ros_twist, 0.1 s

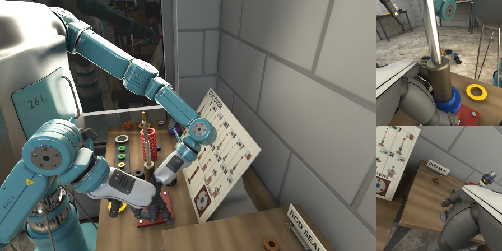R 439 -221 920, 0 14 -99, 100 -4 0, 72, tips 15 -12 123, 16 105 124, 6 44 74. L 403 -20 804, -51 15 -85, 29 96 0, 37, tips 16 -11 125, 15 -82 125, 7 -44 67. Base. Camera 573 -535 1329, -10 85 -51, 99 12 0

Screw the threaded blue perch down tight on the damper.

right_twist: {linear: {x: 0.000, y: 0.000, z: 0.000}, angular: {x: 0.00, y: 0.00, z: 0.00}}
right_gripper: {position: 0.072}
right_thumb: {thumb_x: 0.000, thumb_y: 0.000, thumb_z: 0.000}
right_index: {index_x: 0.000, index_y: 0.000, index_z: 0.000}
right_middle: {middle_x: 0.000, middle_y: 0.000, middle_z: 0.000}
left_twist: {linear: {x: 0.000, y: 0.000, z: 0.000}, angular: {x: -0.06, y: -0.04, z: 0.70}}
left_gripper: {position: 0.039}
left_thumb: {thumb_x: 0.000, thumb_y: 0.000, thumb_z: 0.000}
left_index: {index_x: 0.000, index_y: 0.000, index_z: 0.000}
left_middle: {middle_x: 0.000, middle_y: 0.000, middle_z: 0.000}
cmd_vel: {linear: {x: 0.000, y: 0.000}, angular: {z: 0.00}}
